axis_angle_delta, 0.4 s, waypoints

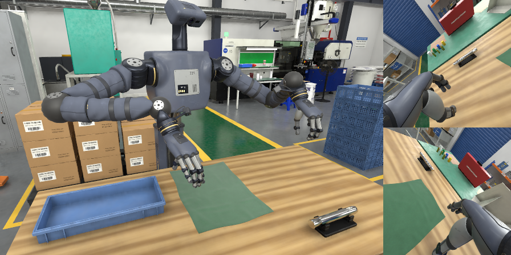R 473 -189 954, 1 0 -100, 96 28 1, 96, tips 15 -12 123, 21 106 124, 4 106 125, -13 107 122, -28 104 102. L 522 303 1010, -1 0 -100, -100 8 1, 42, tips 15 -19 124, 24 -75 125, 6 -76 125, -10 -40 66, -21 -39 59. Base. Camera 994 -463 1310, -83 46 -33, 49 87 0

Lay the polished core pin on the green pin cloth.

right position: -0.1 0.0 0.0; rotation: 0.96 0.20 0.20 0.1; thumb: 0.0 0.0 0.0; index: 0.0 0.0 0.0; middle: 0.0 0.0 0.0; ring: 0.0 0.0 0.0; little: 0.0 0.0 0.0
left position: 12.7 -9.4 -5.4; rotation: -0.08 -0.06 -1.00 2.8; gripper: 4.4; thumb: 0.0 0.2 0.0; index: 0.0 -0.1 0.0; middle: 0.0 -0.1 0.0; ring: 0.0 0.0 0.1; little: 0.0 0.0 0.0
base: 0.0 0.0 0.0
